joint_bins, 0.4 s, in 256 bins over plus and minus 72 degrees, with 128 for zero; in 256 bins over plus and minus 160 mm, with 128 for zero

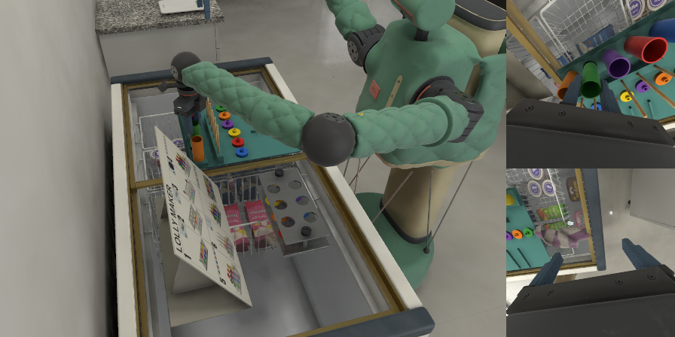R joints -10 117 24 104 119 -94 23, 632 -555 273, 0 0 -100, 0 -100 0, 110. L joints 108 20 -99 90 -74 87 -158, 798 -61 106, 0 0 -100, -73 -69 0, 33. Torso joints 475. Base. Camera 967 1026 906, -24 -70 -67, -95 32 0

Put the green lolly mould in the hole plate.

128 128 128 128 128 128 128 255 137 130 132 126 136 136 129 55 127 128 128 128
